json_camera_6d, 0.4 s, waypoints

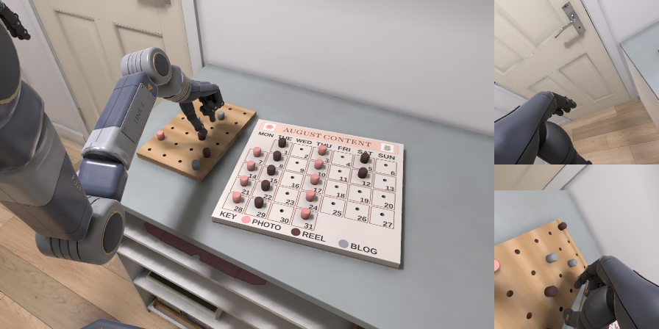R -94 -98 845, 32 73 60, 30 -68 67, 21, tips 15 22 124, 15 72 125, 6 44 74, -10 40 66, -21 39 60. L -529 -260 779, 3 71 70, -23 69 -69, 96, tips 15 12 123, 21 -106 124, 4 -106 125, -13 -107 122, -28 -104 102. Base. Camera 1353, -3 -71 -70
{"right": {"position": [-0.094, -0.098, 0.845], "rotation": [-0.899, 0.029, 0.438, 0.303, -0.680, 0.667], "gripper": 0.021, "thumb": [0.015, 0.022, 0.124], "index": [0.015, 0.072, 0.125], "middle": [0.006, 0.044, 0.074], "ring": [-0.010, 0.040, 0.066], "little": [-0.021, 0.039, 0.060]}, "left": {"position": [-0.529, -0.260, 0.779], "rotation": [0.974, 0.136, -0.183, -0.226, 0.691, -0.687], "gripper": 0.096, "thumb": [0.015, 0.012, 0.123], "index": [0.021, -0.106, 0.124], "middle": [0.004, -0.106, 0.125], "ring": [-0.013, -0.107, 0.122], "little": [-0.028, -0.104, 0.102]}, "base": [0.000, 0.000, 0.000]}

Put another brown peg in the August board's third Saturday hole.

{"right": {"position": [-0.117, -0.102, 0.854], "rotation": [-0.899, 0.025, 0.438, 0.306, -0.680, 0.666], "gripper": 0.021, "thumb": [0.015, 0.022, 0.124], "index": [0.015, 0.071, 0.126], "middle": [0.006, 0.043, 0.074], "ring": [-0.010, 0.041, 0.065], "little": [-0.022, 0.039, 0.059]}, "left": {"position": [-0.529, -0.260, 0.778], "rotation": [0.974, 0.136, -0.183, -0.225, 0.691, -0.687], "gripper": 0.096, "thumb": [0.015, 0.012, 0.123], "index": [0.021, -0.106, 0.124], "middle": [0.004, -0.106, 0.125], "ring": [-0.013, -0.107, 0.122], "little": [-0.028, -0.104, 0.102]}, "base": [0.000, 0.000, 0.000]}
